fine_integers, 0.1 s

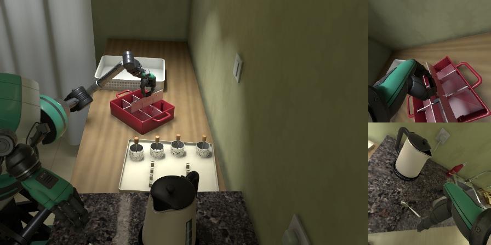R 500 -238 310, 0 0 -100, 100 0 0, 96, tips 15 -12 123, 21 106 124, 4 106 125, -13 107 122, -28 104 102. L 374 637 159, 0 1 -100, -43 -90 -1, 16, tips 16 -25 124, 15 -67 125, 6 -45 63, -10 -42 56, -22 -42 51. Base. Camera 880 -678 960, -19 80 -56, 96 28 8
50007,-23821,31007,-22221,-22197,85,9600,1494,-1204,12306,2112,10565,12424,395,10633,12532,-1255,10669,12163,-2815,10436,10223,37444,63744,15894,-30499,6962,35,1634,1552,-2473,12417,1545,-6724,12536,628,-4488,6255,-1003,-4220,5619,-2187,-4195,5108,0,0,0

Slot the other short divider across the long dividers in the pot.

50008,-23837,31007,-22221,-22196,83,9600,1492,-1200,12307,2112,10562,12425,393,10631,12533,-1256,10666,12164,-2816,10434,10224,37605,63732,15455,-30470,6960,80,126,1627,-3345,12237,1649,-5859,12344,630,-4496,6257,-1012,-4236,5585,-2150,-4200,5121,13,-1,0
